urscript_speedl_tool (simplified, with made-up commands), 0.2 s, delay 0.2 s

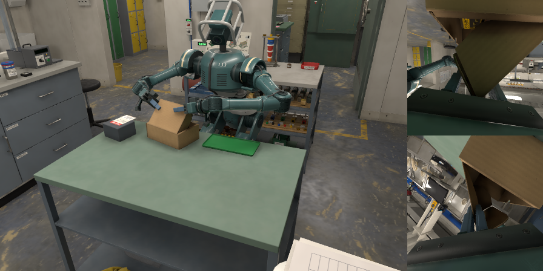R -234 561 1413, 59 26 -76, 41 72 56, 6. L -125 548 1363, -77 30 55, -62 -21 -75, 51. Base. Camera 706, -1 45 89, 100 3 0

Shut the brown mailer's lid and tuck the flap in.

right: speedl(in_tool([0.003, 0.070, 0.001, 0.26, -0.01, -0.69]), a=5)
right: rq_move(207)
left: speedl(in_tool([0.055, -0.065, 0.018, -0.24, 0.00, 0.71]), a=5)
left: rq_move(138)
set_base([0.000, 0.000, 0.00])
